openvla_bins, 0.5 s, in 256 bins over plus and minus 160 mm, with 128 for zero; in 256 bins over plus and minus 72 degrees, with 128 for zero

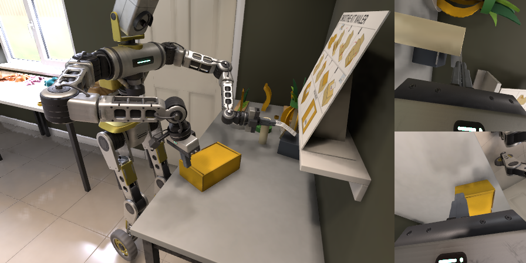R -34 106 746, 14 80 59, -67 -36 65, 0. L 351 -39 1037, 98 16 -8, 9 -86 -51, 0. Base. Camera 1407, 2 -88 -47

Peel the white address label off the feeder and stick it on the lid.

129 128 128 128 128 128 0 56 120 84 127 134 130 0 128 128 128
